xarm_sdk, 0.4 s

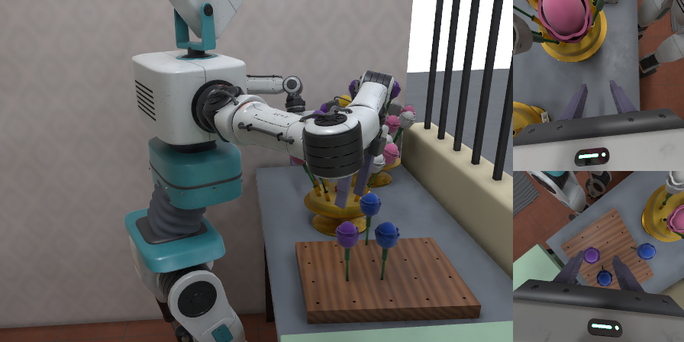R 301 -318 248, -7 17 -98, 93 38 0, 70. L 479 179 142, -11 -40 -91, -96 27 -1, 54. Base. Camera -320 -1118 704, 40 84 -36, 89 -45 -3
right.set_servo_cartesian([301.4, -317.7, 247.7, 179.9, -10.8, 112.2])
right.set_gripper_position(462)
left.set_servo_cartesian([478.7, 179.2, 141.7, -179.6, -24.7, -105.8])
left.set_gripper_position(360)
base.move(0.0, 0.0, 0.0)

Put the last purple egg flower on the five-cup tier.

right.set_servo_cartesian([288.1, -330.5, 179.4, 180.2, -10.1, 111.0])
left.set_servo_cartesian([478.8, 179.3, 141.6, -179.6, -24.7, -105.8])
base.move(-0.2, 0.0, 0.0)
